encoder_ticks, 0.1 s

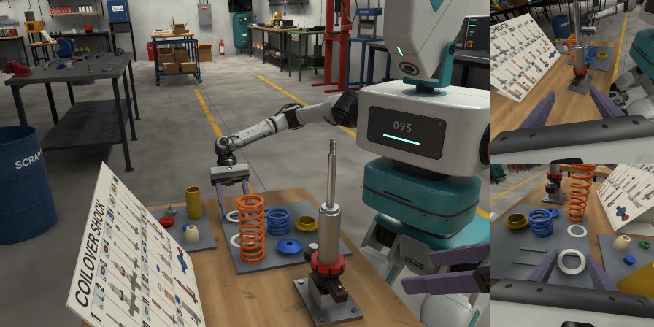R joints -39 70 28 92 -50 70 -90, 375 -403 754, 33 74 -58, 91 -41 0, 71. L joints 54 72 -39 95 -50 82 -63, 450 256 947, 8 -82 -57, -99 -10 0, 88. Torso joints 237. Base. Camera 984 512 1357, -54 -76 -37, -81 59 -4
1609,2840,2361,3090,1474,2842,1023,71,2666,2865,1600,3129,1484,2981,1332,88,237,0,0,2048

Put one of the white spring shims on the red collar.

1601,2839,2380,3097,1471,2848,1033,62,2666,2866,1600,3129,1484,2981,1332,88,237,0,0,2048
